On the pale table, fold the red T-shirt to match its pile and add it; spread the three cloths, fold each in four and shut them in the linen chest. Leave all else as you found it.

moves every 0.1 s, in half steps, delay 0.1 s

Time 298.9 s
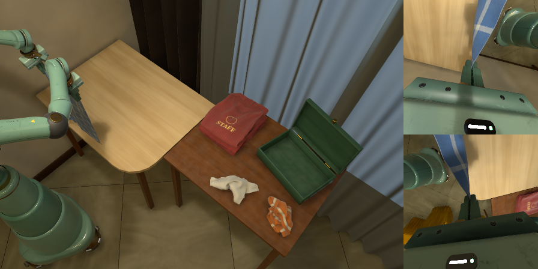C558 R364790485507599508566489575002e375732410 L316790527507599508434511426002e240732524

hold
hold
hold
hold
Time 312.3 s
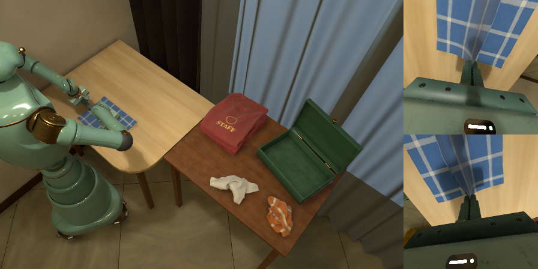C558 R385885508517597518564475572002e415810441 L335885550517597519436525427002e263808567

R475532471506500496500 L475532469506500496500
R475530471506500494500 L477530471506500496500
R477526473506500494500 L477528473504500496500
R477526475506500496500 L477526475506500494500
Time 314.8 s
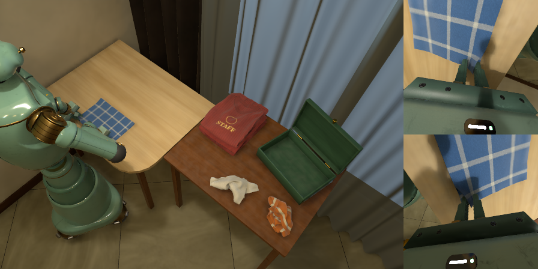C558 R374899494525593528562462569017e407820432 L323898537525593528439537430017e254817557

R496472498 L498474496
R500460504498500500519 L502460502498500500519
R504466508492500506500 L508466506494500506500
R507478514486500511520 L512480507487500513520
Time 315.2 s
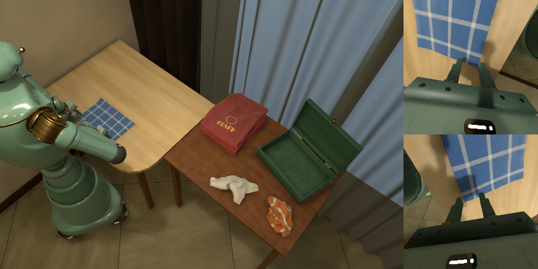C558 R372892493524593527562463569043e409819431 L322892536524593527439536430043e253816559

R511486524483500515500 L525486513483500515500
R514488533483500515519 L533488518483502515519
R514490543483500517500e512478549 L543490524483502515500
R517490553483500517519 L553490528483500517519
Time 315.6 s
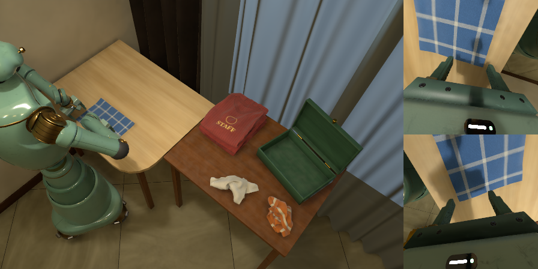C558 R375889498516597517565477572082e411816436 L327889539515597517435523427082e258814562

R523492563483500515500 L564492533483500517500
R525494567483500515509 L566494535483500515509
R519494557487500513500 L555496529486500511500
R512494541492500508500 L541496520490500506500
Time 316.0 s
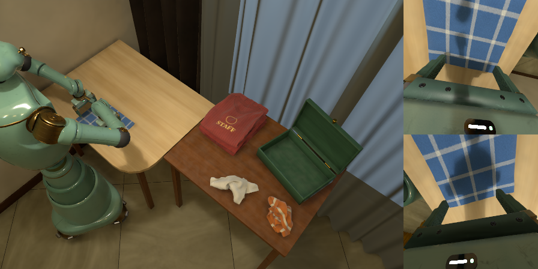C558 R380888513503600503567496574110e410811452 L341888546502600503433504425110e275811564

R507496520 L520496509
L506498502
R500500500500500500500
hold
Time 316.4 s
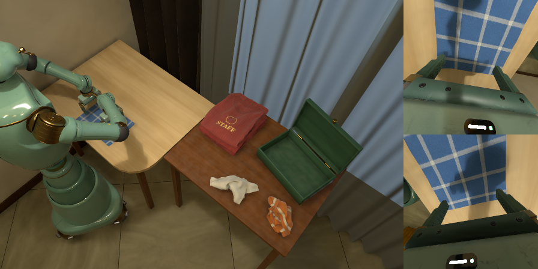C558 R381887517500600500567500575110e410810454 L346887548500600500433500426110e278810564

hold
hold
hold
R500504498 L498504500
R500520498e498524496 L498518500e502518502
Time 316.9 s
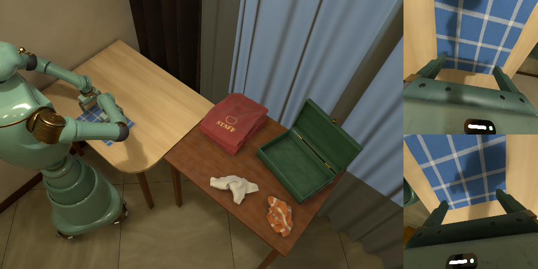C558 R381887517500600500567500575110e410810454 L345888548500600500433500425110e278810564

R500536498e498546496 L500536498500500502500e502540502
R500546500e500556496 L500546500e500552500
R500544500e500552498 L502544500e498550500
R498538500e502550498 L500538500e496546502
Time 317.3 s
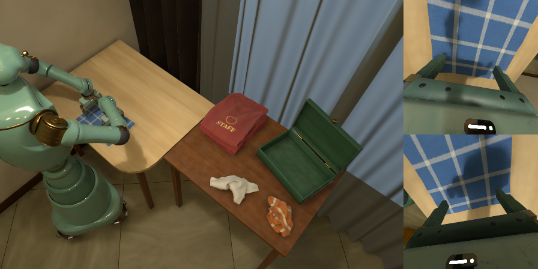C558 R381896517500600500567500575110e409821453 L345896548499600500433500425110e279820564

R500522500e502536498 L500522500e496534504
R502506500e502516498
hold
hold
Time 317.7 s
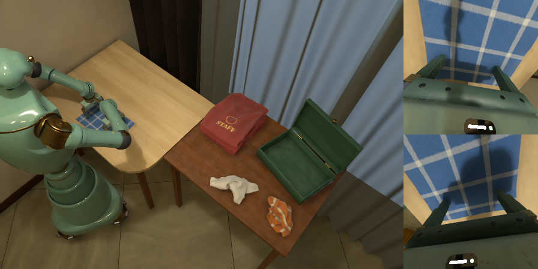C558 R381900517500600500567500575110e410826453 L346900548500600500433500425110e278825565

hold
hold
hold
R498502500
R498504500 L500502500
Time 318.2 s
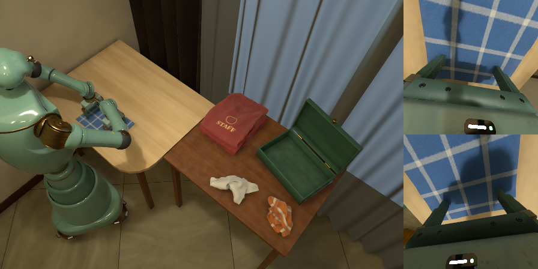C558 R381900517500600500567500575110e410826453 L345900548500600500433500425110e278825564

R500504498 L500504500
R500504498 L498506500
hold
R500502500 L500502498
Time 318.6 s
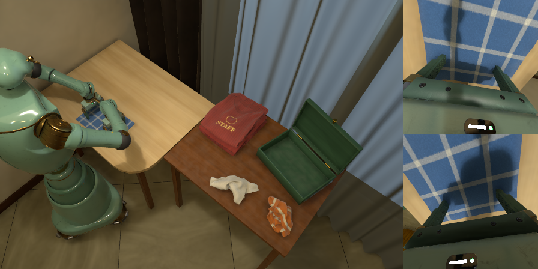C558 R381901517500600500567500575110e409826453 L345901548500600500433500426110e278825564

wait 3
R500502500 L498502500
L498504500
hold
hold
R500504500
hold
hold
R502502502500496500500 L498504498498496500500
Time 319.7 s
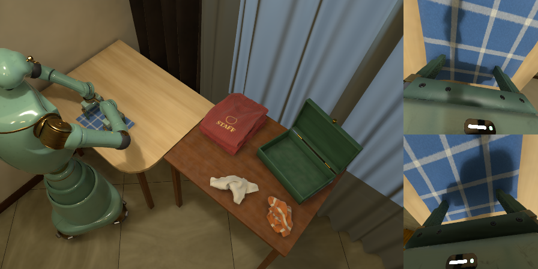C558 R381901517500600500567500575110e409826453 L345901548500600500433500425110e278825564

R504502506500492500500 L496504494498490500500
R509502512500484500500 L494504490498484500500
R515502519500478500500 L489504486500478500500
R517502523500472500500 L487504485500472500500
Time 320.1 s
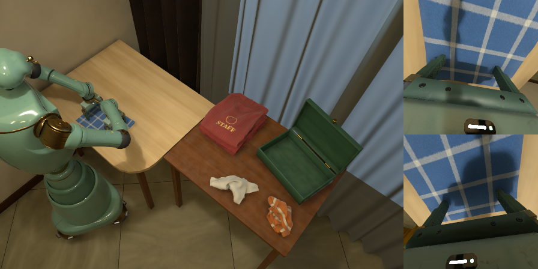C558 R383901519500600500558500581110e409826455 L344901547501600500442501419110e277826564

R517502527500468500500 L489504480498468502500
R517502529500466500500 L491504478498466502500
R515502531500466500500 L491504476500466500500
R513502531500464500500 L491504474500464500500
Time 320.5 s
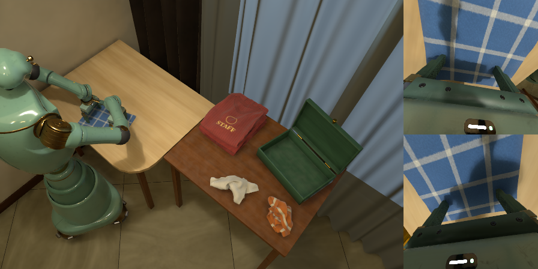C558 R387901525500600500537500593110e408824460 L343901543501600500463500407110e275827562

R509502532500464500500 L493504474498464502500
R509502532500466500500 L495504472498466502500
R507502530500466500500 L497504472498466500500
R503502530500464500500 L497504470498464500500
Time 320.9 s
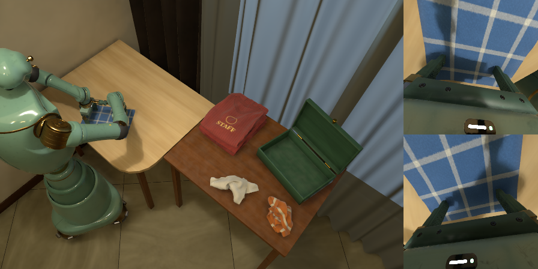C558 R389901531500600500515500599110e406823464 L342901538500600500485500401110e275829561

R501502530500466500500 L497502470498464500500
R499502530500466500500 L501502470498466500500
R497502528500464500500 L503504468498466502500
R493502526500464500500 L502504466498464502500
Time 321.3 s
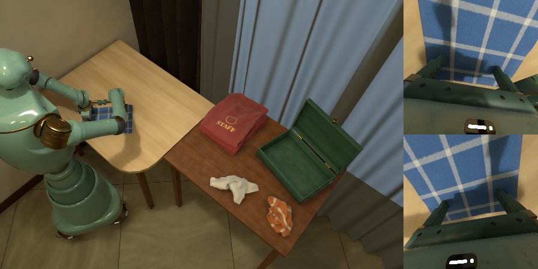C558 R389901538500600500486500599110e401821472 L342901532500600500513500401110e275833557

R489502525500466500500 L503504468498464500500
R487502525500466500500 L502502466498466500500
R485502523500464500500 L504502464498466500500
R483502519502464500500 L506504464498464500500
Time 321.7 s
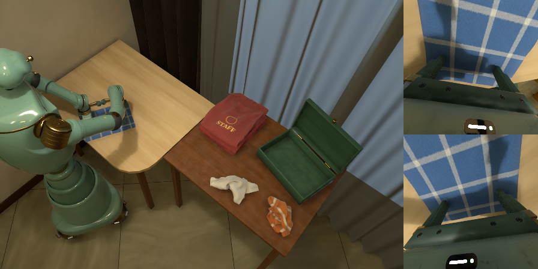C558 R387901543500600500465500594110e397820475 L342901526500600500535500406110e276835554

R479502517502466500500 L504502464498464500500
R477502517500466500500 L504502464498466500500
R475502517500464500500 L508502466498466500500
R475502513502466500500 L508504468498466500500
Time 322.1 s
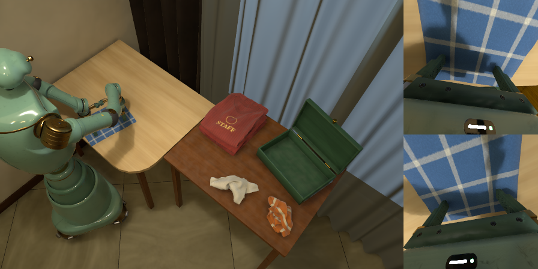C558 R382901547500600499439501579110e391819481 L344901518500600500560500420110e278839547

R472502511502466500500 L510504465498464500500
R472502505500472500500 L506502468498470500500
R478502497500484500500 L497502474
R486502491 L491502482
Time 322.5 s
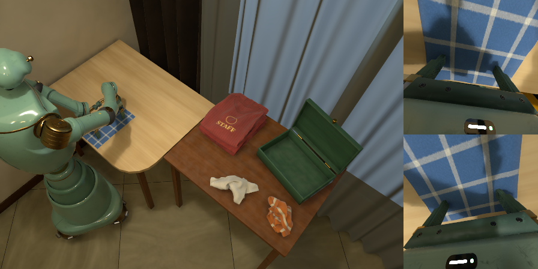C558 R377901548500600500425501566110e389819482 L345901513500600500575500433110e280841542

hold
L496502494
hold
hold
R500490498 L498490498
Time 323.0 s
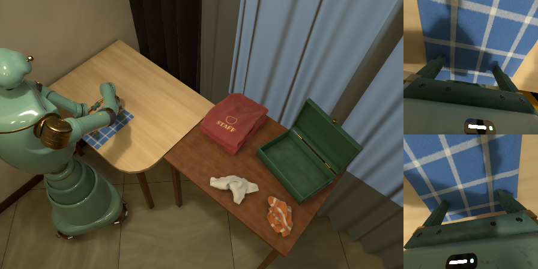C558 R376901547500600500425500566110e389820481 L345901512500600500575500433110e279842542

R500476498 L498478498
R500468500 L500470500
R500468500 L500468498
R500470500 L500468500
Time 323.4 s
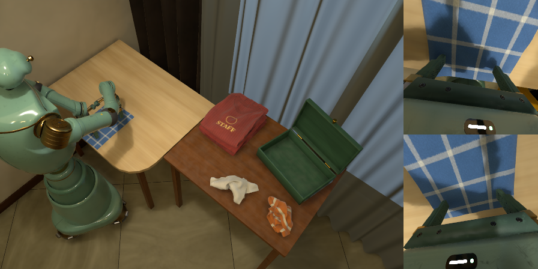C558 R376896547500600500425500566110e393818480 L344896511500600499575499433110e279841543

R500470500 L500470500
R500482500 L500482500
hold
hold
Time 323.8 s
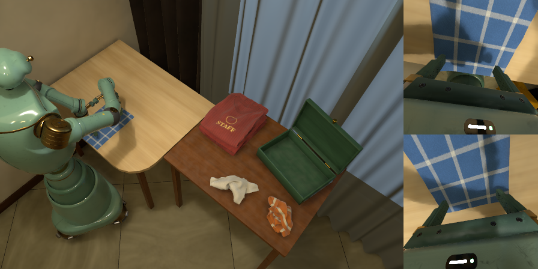C558 R376891547500600500425500566110e395817480 L344892511500600499575499434110e280840544

hold
B493501500
B480502500
B467503500
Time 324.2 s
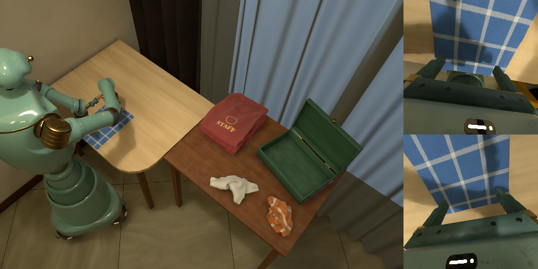C558 R375892546500600500425500566110e394817479 L343892510500600499575499434110e279840543

R494494494 B455504500
B446505499
B441505499
B439505500
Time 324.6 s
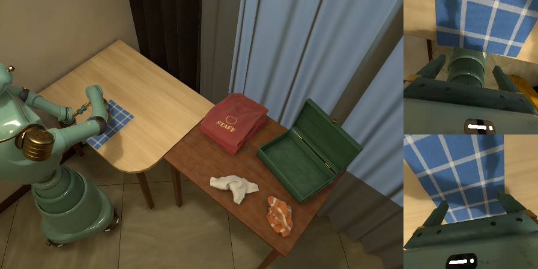C558 R357892529500600500425500566110e376817462 L326892494500600499575499433110e261840526

B443505500
B448505499
B458504499
B470503500
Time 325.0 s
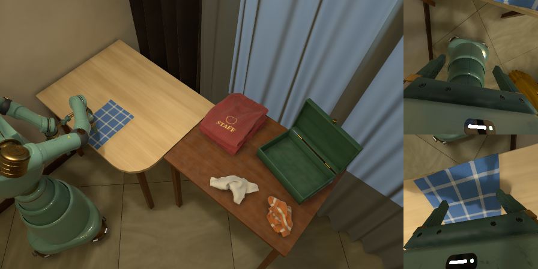C558 R342891515501600500425500567110e363817450 L310891479500600499574499433110e248840514

B483502500
hold
hold
hold
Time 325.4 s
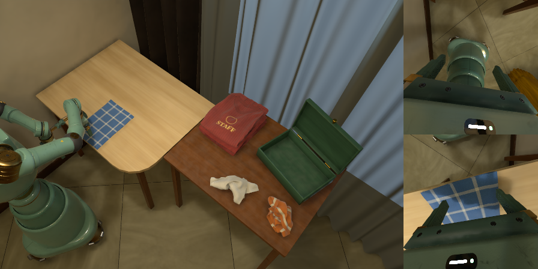C558 R338892511500600500425500567110e357817444 L306892476500600499574499433110e242840508

hold
R500498498
R506496494502506500500 L496496504502506500500
R513492485504514500496 L494494510504514500497
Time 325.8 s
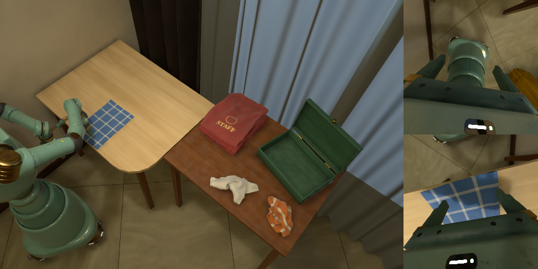C558 R339891510500600500427500568110e358817443 L306891476500600500573500432110e241840509

R521488475506522502500 L491490516508522500500
R527484469510530502500 L487486521510528502500
R526484467510532502500 L487486523510532502497
R527486469510532502496 L489488525510534502495
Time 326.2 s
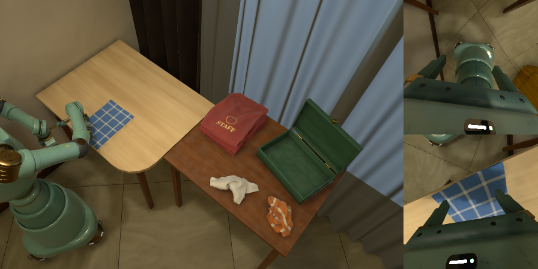C558 R343888505501600506439495579106e365818437 L304889479501600505561504421104e241839511

R525488471510532502500 L491488524510534502500
R523488473508532500497 L491490524510532502497
R523490473508534500500 L493492524512532499500
R519492475510532502500 L495492524512532499500
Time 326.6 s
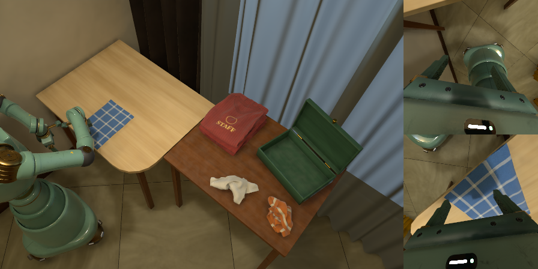C558 R349886498503599514463488592099e374819425 L302887485503599514536512408099e239836517

R519492477510532502500 L497492524510532502500
R517492479510532500495 L499492524510532502495
R515494479510534500500 L501494524510532500500
R513494479510534502500 L501494524512532499500
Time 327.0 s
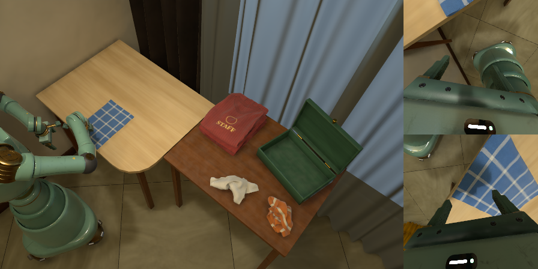C558 R353884494507597521487480597094e377820416 L302885491507598520513519403094e238833520

R511494481510532502500 L503494522512532501500
R511494483510532502496 L505496522510532502496
R511496483510532500500 L505498522510532500500
R507498484508532500497 L507496524510532500497
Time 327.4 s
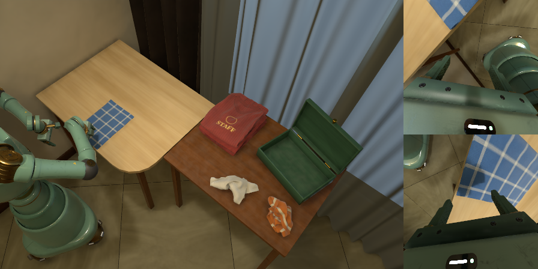C558 R355883490511596526509473596090e378821411 L303884495511596525492526404090e238831523

R505498486510532500500 L509496522510532502500
R505498488510532502500 L509498522510532502500
R505498488510532502500 L511498522510534500500
R504498490510532500495 L511496522512534499495
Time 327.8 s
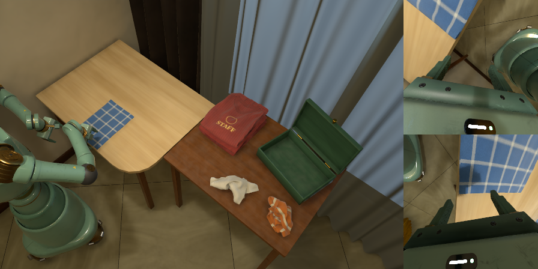C558 R356883487518594530534465587087e378824406 L305884501518594529466534413087e237827527

R502498490510534500500 L511498520512532499500
R500498490510534502500 L513498519510532500500
R500498492510532500500 L515498519510532500500
R498500492512528497494 L517498519512530497494
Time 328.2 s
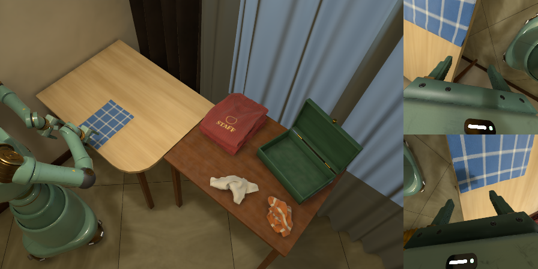C558 R357882485525592532552460575082e376826403 L308884504525592532448540425082e237824530

R496506496518518491500 L519504521518518491500
R496512500521506483496 L521512523521506483496
R492524504523500479500 L523522523523500479500
R488534507525500477496 L525530525525498477496e507516484
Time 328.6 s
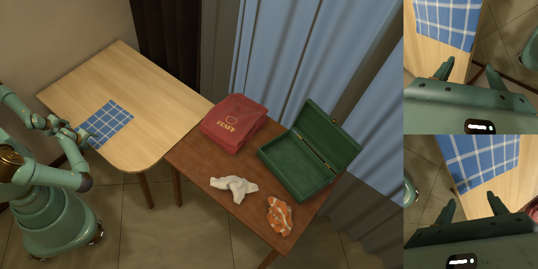C558 R356885485537583542555444562072e371831400 L313886510537582542445557439072e237824530

R486542509525500477500 L527538525525500477500
R484544509525500479500 L529540525525500477500
R486538507519500483500e476518503 L523532519519500481500
R488526505513498487500 L517522511513500487500
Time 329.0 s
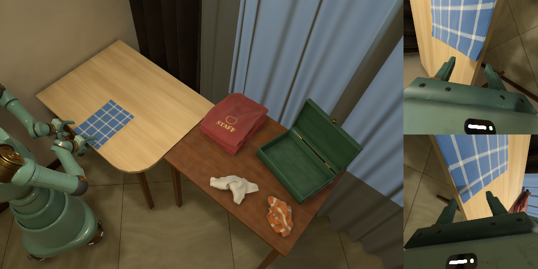C558 R353893487548569554546428551068e366836399 L318894515548569555454573449068e239827527

R494510502508498494500 L508510506
R496504500502500498497 L502502502502500496497
R500500500500500500497 L500498500500500498497
L498500498
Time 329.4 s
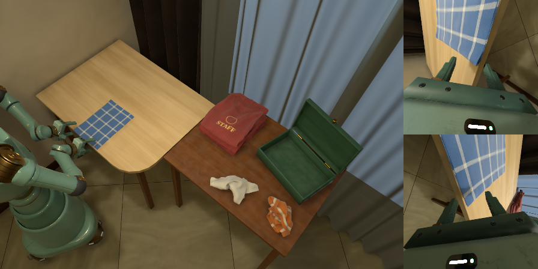C558 R352896487551564557543423548065e363837400 L320895516551564557458577452065e240829524

hold
hold
hold
R502504496 L504506500
R504512494 L508512498
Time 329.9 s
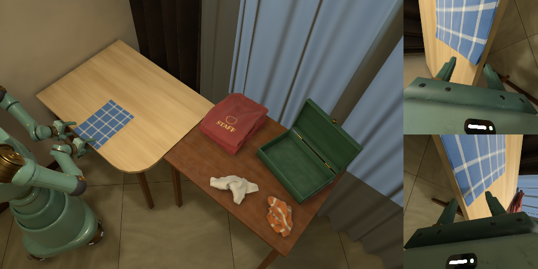C558 R352896487551564557543423548065e363837400 L320896516551564557457577452065e240829524

R508520494 L512518495
R510524494 L514524495
R508524494 L512526495
R504524494500500498500 L510524496
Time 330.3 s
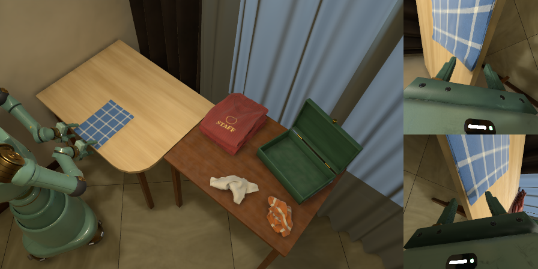C558 R354901486551564557543423548065e363837399 L323901515551564557458577452065e244831521

R504522498 L504520498
R504518502 L500518500
R504514504 L500514500
R504508504 L500508500e508498500
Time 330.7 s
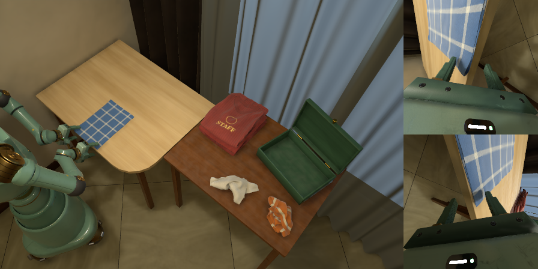C558 R355905486551564557542423548065e362838400 L323905515551564557458577452065e245832519

R502504502 L498504498
hold
hold
hold
R498500500 L500502500
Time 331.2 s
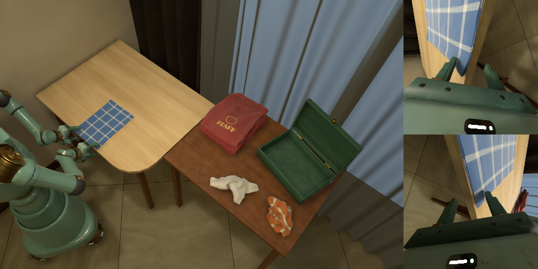C558 R356906486551564557542423548065e362838400 L323906515551564557457577452065e246832520

R498504500 L500504500
R500506500 L500504500
R500504500 L500504498
R500504500 L500504498
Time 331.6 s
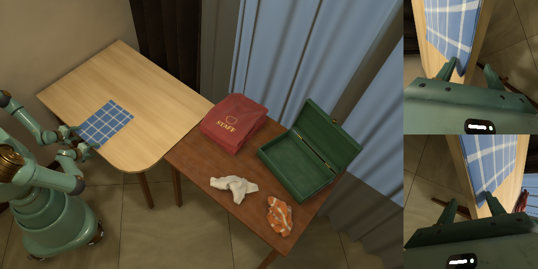C558 R356907486551564557542423548065e361838401 L323907515551564557457577452065e246832519

R500504498 L500504498
L500502500
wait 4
L500502500
R500502500
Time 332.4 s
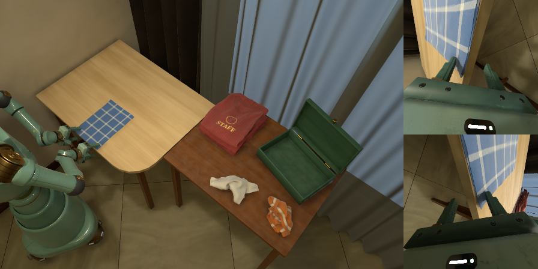C558 R356907486551564557542423548065e361838401 L323907515551564557458577452065e246833519

hold
hold
R496500496 L498502496
R494500492 L496502494
R489502488 L492502490
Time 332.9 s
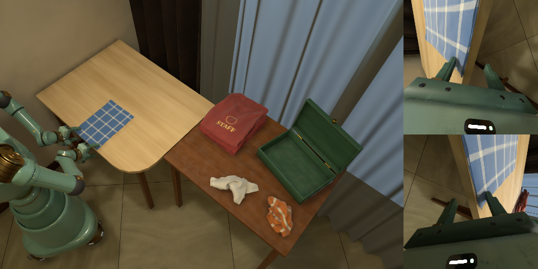C558 R355907486551564557542423548065e361838400 L323907515551564558458577452065e246833519

R487500485 L487500487
R485500483e502502492 L485500485
R485500485 L487502487
R487500487 L492502490
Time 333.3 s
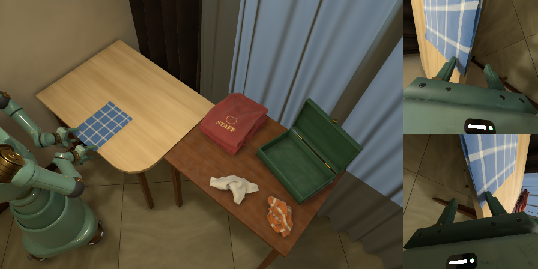C558 R352907482551564557542423548065e361839398 L320907512551564557458577452065e244834518

R492500490 L494500492
L496500494
hold
hold
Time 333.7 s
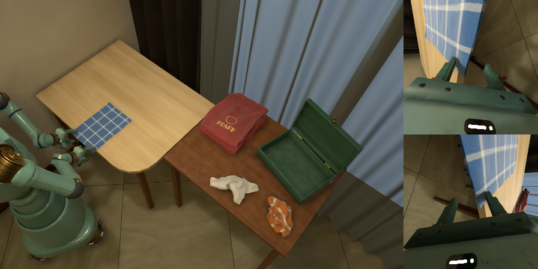C558 R351907481551564557542423548065e360840397 L320907511551564557458577452065e243834518

R504498504502500500497 L502498504502500500497
R508494508504500498490 L506492508504500498500
R513490513506500496500 L513488513506498496492
R517490517506500496486 L517486517506498494480
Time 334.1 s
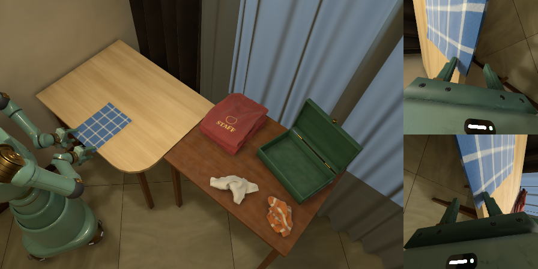C558 R352906483553561559541421546055e360839398 L321906513552561559459579454055e244834517

R513486515506500496500 L513488513506500494500
R506490508504500496485 L506490510504500496485
R500486502 L500486502e502494506
R494488494500500500490 L496488494502500500490
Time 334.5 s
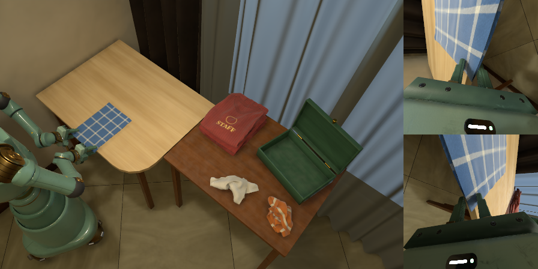C558 R354904485554558561538418543027e361839398 L323904515554558561462581456027e244834518

R496488494 L496486494
R496490492500500500492 L496488494500500500491
R494492494 L494492494
R494496494500500500495 L494496494500500500495
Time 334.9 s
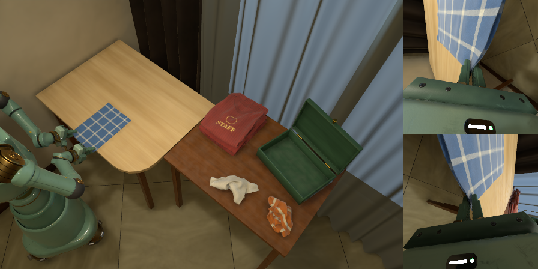C558 R353901484554558561538418543008e361839397 L322901513554558561462582457008e243834518

R496498496
R496504496 L498502496
hold
hold
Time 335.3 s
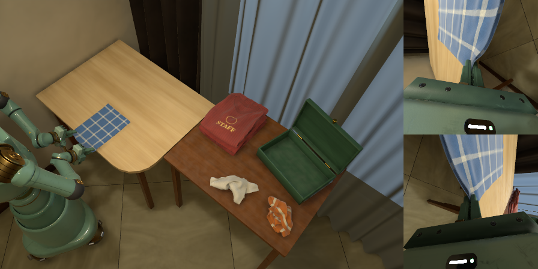C558 R352901483554558561538418543003e361839396 L321901513554558562462582457003e243834518

hold
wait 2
R500490498496500502500 L496492498496500502500
R500480498492500506500 L494482494492500506500
R498470498488500511500 L494470492486500511500
